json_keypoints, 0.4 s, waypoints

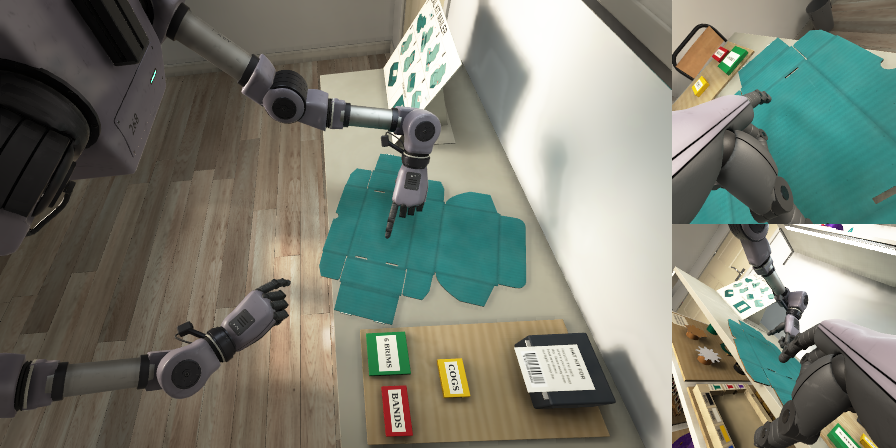R 226 -225 874, 42 39 -82, 60 56 57, 52, tips 15 0 125, 25 92 126, 5 43 75, -11 40 66, -27 38 59. L 537 25 829, 4 12 -99, 34 93 13, 96, tips 17 31 114, 30 -143 97, 5 -44 74, -11 -40 66, -27 -37 60. Base. Camera 389 -488 1559, -3 55 -83, 100 -6 -8
{"right": {"points": [175.1, -271.9, 972.8, 204.1, -245.5, 853.7, 247.7, -205.3, 895.2], "thumb": [15.3, 0.5, 124.6], "index": [24.6, 92.3, 125.9], "middle": [5.0, 43.3, 74.7], "ring": [-11.3, 40.1, 66.4], "little": [-27.1, 37.9, 59.4]}, "left": {"points": [531.5, 10.6, 948.0, 556.4, 79.2, 836.5, 517.3, -29.0, 821.5], "thumb": [17.2, 31.2, 114.0], "index": [30.3, -143.1, 96.6], "middle": [5.0, -43.8, 74.4], "ring": [-11.3, -40.2, 66.1], "little": [-26.9, -36.9, 60.4]}, "base": [0.0, 0.0, 0.000]}

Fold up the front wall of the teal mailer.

{"right": {"points": [124.7, -247.1, 909.6, 166.9, -210.6, 797.4, 206.2, -176.0, 846.4], "thumb": [15.3, -0.2, 124.3], "index": [24.6, 92.2, 125.8], "middle": [5.0, 43.6, 74.4], "ring": [-11.3, 40.1, 66.7], "little": [-26.8, 37.9, 59.3]}, "left": {"points": [532.3, 10.6, 916.1, 557.3, 79.3, 804.7, 518.1, -28.8, 789.6], "thumb": [17.0, 30.7, 114.8], "index": [30.6, -143.4, 96.4], "middle": [5.0, -43.7, 74.3], "ring": [-11.3, -40.1, 65.6], "little": [-27.4, -37.3, 60.7]}, "base": [0.3, -0.2, 0.000]}
